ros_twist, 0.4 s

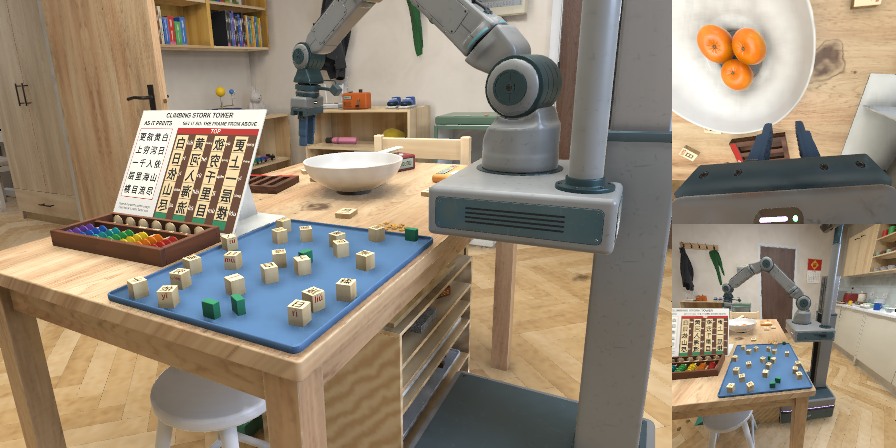R 659 -117 161, 10 1 -99, -14 99 -1, 32. Base. Camera -159 1058 334, 51 -81 -28, -85 -52 -5

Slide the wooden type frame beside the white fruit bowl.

twist: {linear: {x: 0.238, y: 0.022, z: -0.077}, angular: {x: 0.03, y: -0.09, z: 0.11}}
gripper: {position: 0.032}
cmd_vel: {linear: {x: 0.000, y: 0.000}, angular: {z: 0.000}}
